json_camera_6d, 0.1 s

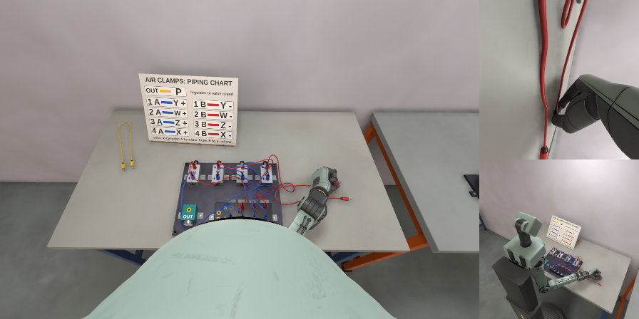R 396 99 896, 85 13 51, -18 -84 52, 0, tips 19 45 148, 22 72 151, 8 52 85, -13 49 76. Base. Head 0 56. Camera 811, 0 -56 -83
{"arm": {"position": [0.396, 0.099, 0.896], "rotation": [-0.493, 0.533, 0.687, -0.181, -0.836, 0.519], "gripper": 0.000, "thumb": [0.019, 0.045, 0.148], "index": [0.022, 0.072, 0.151], "middle": [0.008, 0.052, 0.085], "ring": [-0.013, 0.049, 0.076]}, "base": [0.000, 0.000, 0.000], "head": [0.001, 0.977]}

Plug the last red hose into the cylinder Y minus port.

{"arm": {"position": [0.396, 0.101, 0.898], "rotation": [-0.500, 0.537, 0.679, -0.179, -0.832, 0.526], "gripper": 0.000, "thumb": [0.022, 0.063, 0.142], "index": [0.025, 0.050, 0.143], "middle": [0.008, 0.052, 0.082], "ring": [-0.013, 0.049, 0.073]}, "base": [0.000, 0.000, 0.000], "head": [0.001, 0.977]}
